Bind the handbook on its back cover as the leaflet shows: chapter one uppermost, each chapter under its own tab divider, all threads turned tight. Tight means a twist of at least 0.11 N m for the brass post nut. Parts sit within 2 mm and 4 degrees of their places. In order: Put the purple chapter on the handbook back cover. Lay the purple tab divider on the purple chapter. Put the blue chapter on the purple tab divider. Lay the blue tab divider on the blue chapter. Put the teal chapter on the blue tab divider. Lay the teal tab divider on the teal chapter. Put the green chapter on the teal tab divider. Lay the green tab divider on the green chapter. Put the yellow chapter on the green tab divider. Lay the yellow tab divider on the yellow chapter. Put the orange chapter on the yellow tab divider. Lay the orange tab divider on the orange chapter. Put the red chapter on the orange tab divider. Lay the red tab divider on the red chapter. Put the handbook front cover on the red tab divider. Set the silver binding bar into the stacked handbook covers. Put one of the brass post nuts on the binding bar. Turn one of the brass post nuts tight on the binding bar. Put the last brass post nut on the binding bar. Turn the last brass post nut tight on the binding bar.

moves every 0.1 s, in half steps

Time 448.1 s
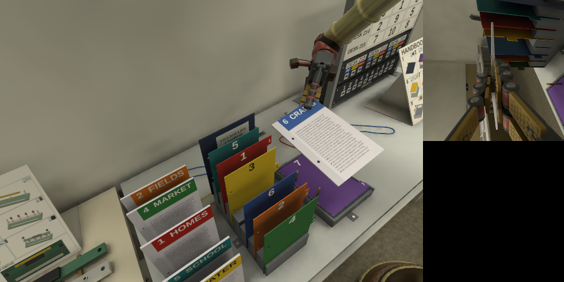C540 R553589377454522414500597525003e627498371

R540602529480502486500
R534602528480502486500
R528596522484502488500
R524588518488502490500
R518572512490502494500
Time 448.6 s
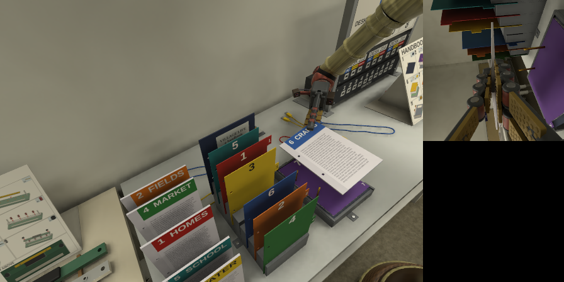C540 R560614384455514412510599511003e627522383

R512560508492502494500
R508550506
R506540504498502498500
R504532500
R502524498
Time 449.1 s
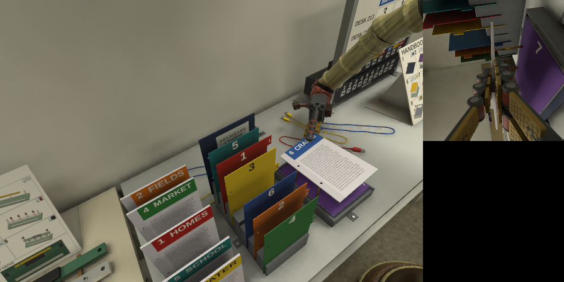C540 R561626385454512412513599507003e626534387

R502512498
R502502498
hold
hold
R502498500
R502500502
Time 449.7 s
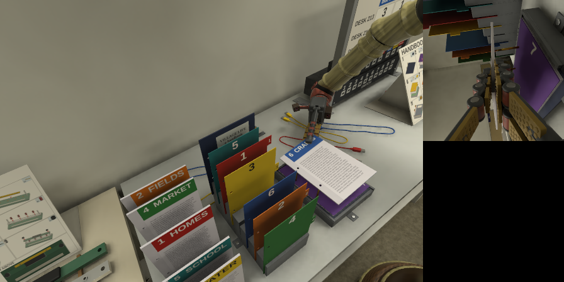C540 R561627385454513412513599508003e626536388

R502504500
R502508500
R502510498
R502512498
R502512498
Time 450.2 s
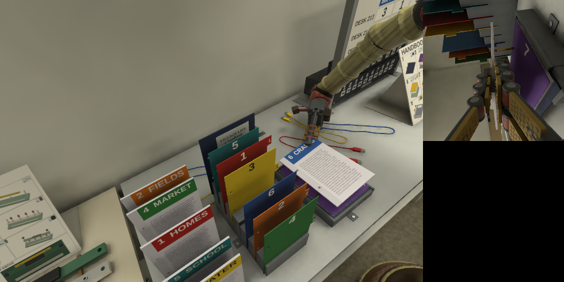C540 R561631385454513412513599508003e626539388

R502512498
R502506500
hold
hold
hold
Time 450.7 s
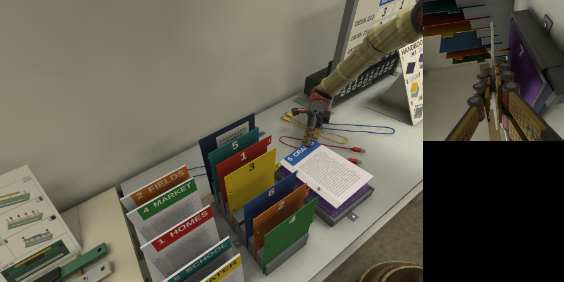C540 R561632385454513412513599508003e626541388

R502510498
R502524498
R502534498
R502530500500500500510
R504518498500500500506
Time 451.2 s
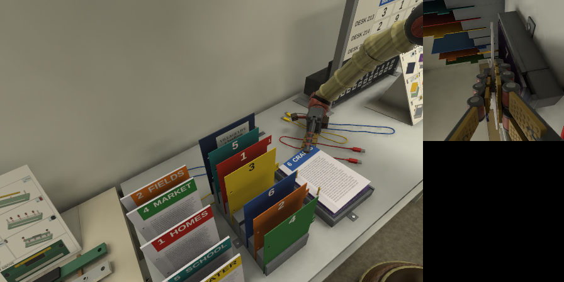C540 R561639385454513412513599508003e625547389

hold
hold
hold
hold
R502496502502500500500
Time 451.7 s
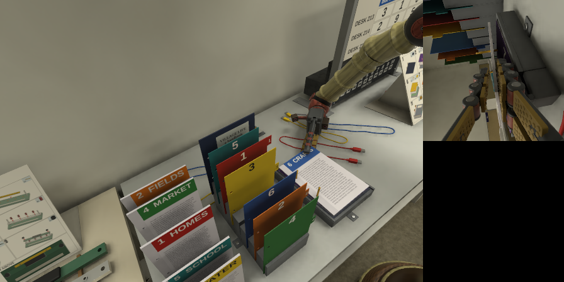C540 R561640385454513412513599508012e625548389

R506494508510500496500
R510492518518502490500
R516490526526502486500
R518492530532500484500
R518490534536498481500
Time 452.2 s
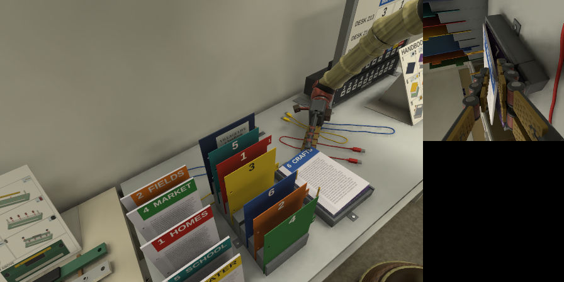C540 R564639391456534417523594526012e628536388

R518492534536498481500
R518490532536500481500
R518488528536500483500
R508460508532496496500
R498432482528490512500
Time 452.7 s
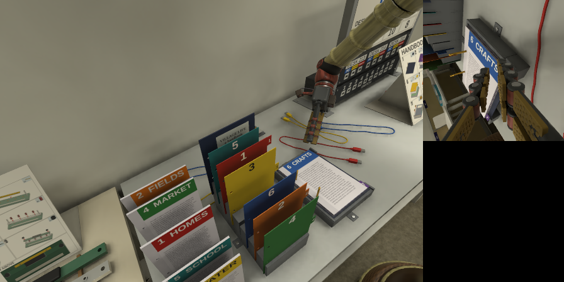C540 R567634396461560430531580552012e630517383

R487424458526488522500
R483434446524486526500
R479442440522486528500
R477446440522486530500
R479450438522486530500
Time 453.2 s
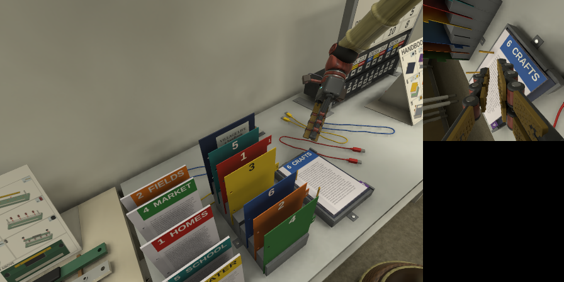C540 R562619383453564439506570571012e632495368

R479452436522486528500
R479452436522486528500
R479450438522486530500
R479452438522486530500
R479452438522486530500
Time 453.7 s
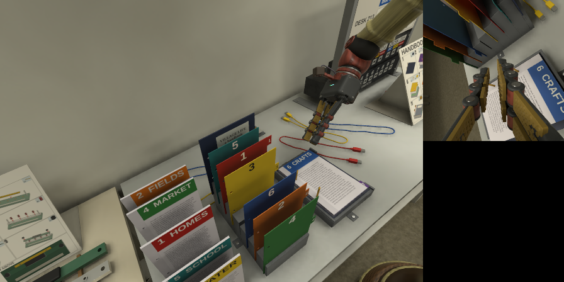C540 R556607367444564447481552583012e634482353

R479452438524486528500
R479452436522486528500
R477452436522486530500
R477454436522486530500
R475454436522486530500
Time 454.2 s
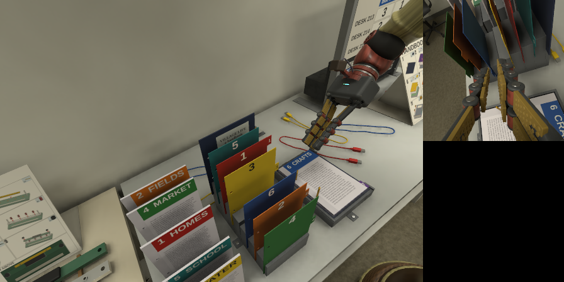C540 R549596350435559453460527588012e638473338

R473456434522486530500
R467462428522486530500
R459468427522488528500
R451490433516490520500
R445512445508494512500
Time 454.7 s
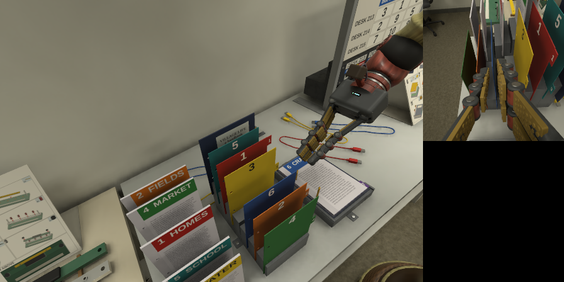C540 R538590333427553456448501586012e639470326

R447526461502498506500
R456530471
R466522476
R474518480
R480514484
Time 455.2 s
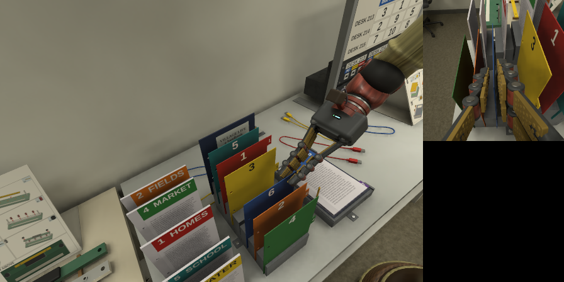C540 R527597326427552455448500585012e631475325

R484512488
R492506494
R498500498
hold
hold
R504496498500500500488
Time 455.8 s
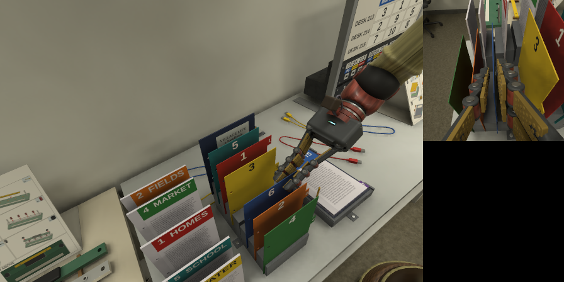C540 R525599325427551456448500585012e628477325

hold
R502496500
hold
hold
hold
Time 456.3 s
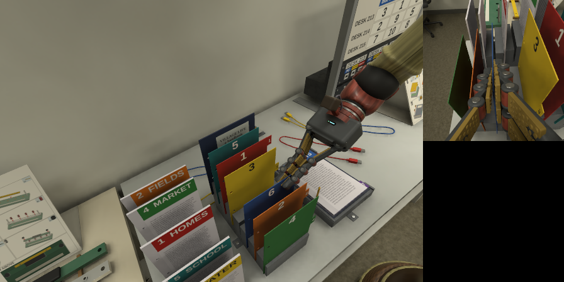C540 R525599325427552456448500585001e628477325

R510486502
R520472508
R532454516
R542440523
R550426529
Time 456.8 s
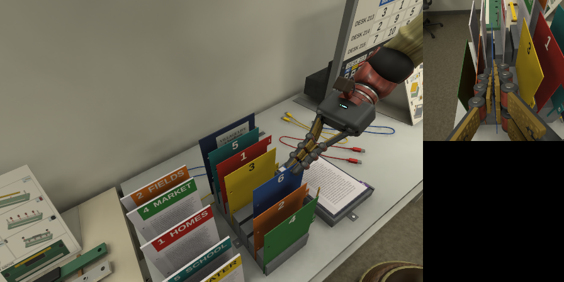C540 R532589329426551456448499586000e635472323

R559416535
R563426549494500496500
R565450569486500490500
R561482587476500484500
R557506597470502478500
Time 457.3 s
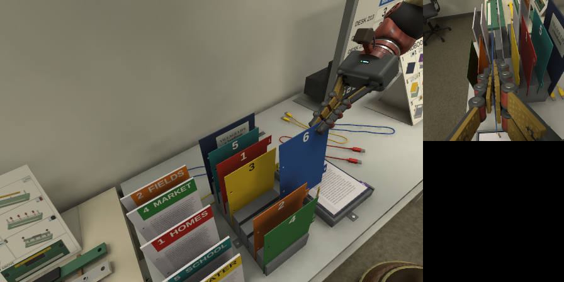C540 R547577345430552451449513585000e646464326

R549520591468502476500
R545524579468504476500
R537528561468504476500
R529530550468504476500
R521534542468502476500
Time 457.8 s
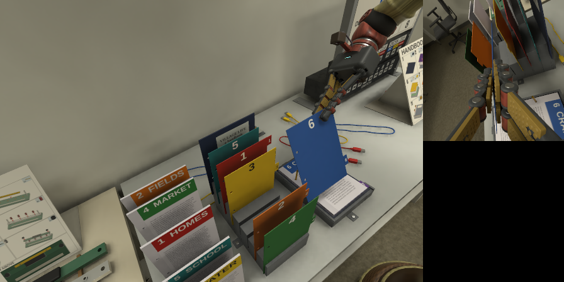C540 R556584362439549438458547578000e641473345

R517536536468502476500
R512536532468504478500
R510536530468504478500
R510536528468504478500
R508536526468504476500
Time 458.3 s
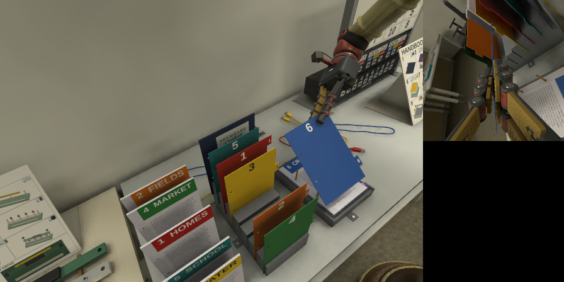C540 R558595371447541426472574561000e635487361

R508536526468504476500
R508536526470504476500
R508538526468504478500
R506540524468504478500
R506540524468504478500
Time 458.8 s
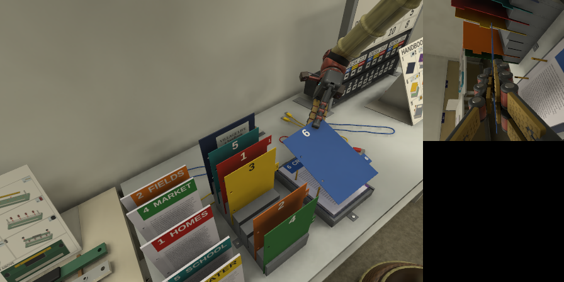C540 R560605378452529417491592538000e630504374

R506542526470504478500
R508544524470504478500
R506544522472504480500
R504544518476504482500
R504544514480502486500
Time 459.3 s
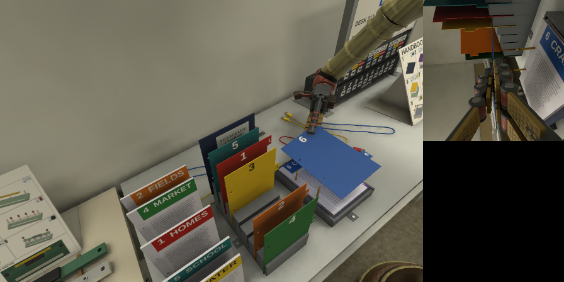C540 R561617384454516413508599514000e627523384

R504542510486502490500
R504540506490502494500
R502534502
R502530500498502498500
R502518498
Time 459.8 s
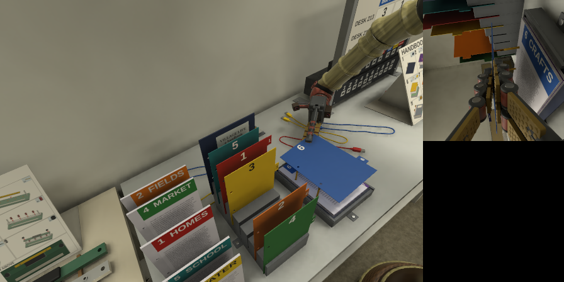C540 R561626385454512412513599507000e626536387

R502506498
hold
R502496500
hold
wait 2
R502498498
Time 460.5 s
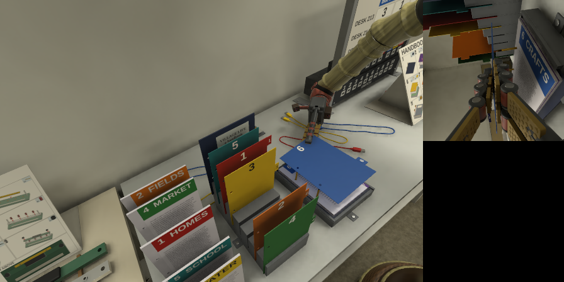C540 R561627385454513412513599507000e626537387

R502500500
R502506500
R502510500
R502512498
R502512498
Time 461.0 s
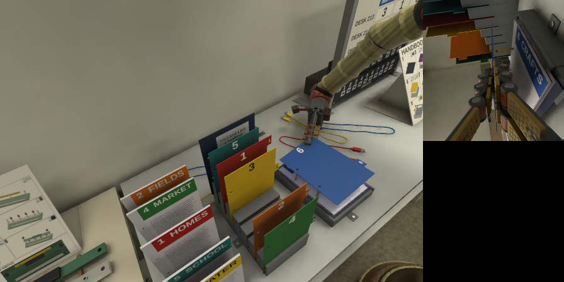C540 R561630385454512412513599507000e626539388

R502512498
R502514498
hold
hold
R502496500
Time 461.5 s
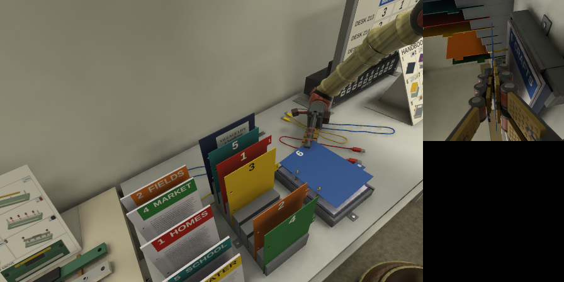C540 R561633385454512412513599507000e626542388

hold
hold
R502508500
R502520500
R502528498
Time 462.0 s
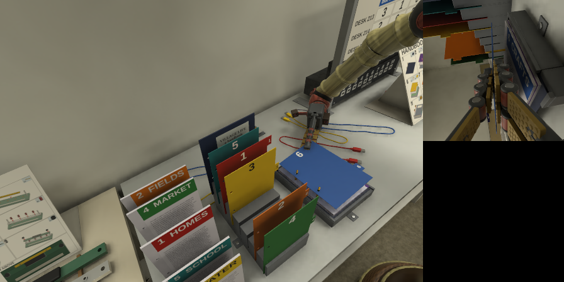C540 R561635385454512412513599507000e625544388

R502526498500500500510
R502516498502500500506
hold
hold
R504496498
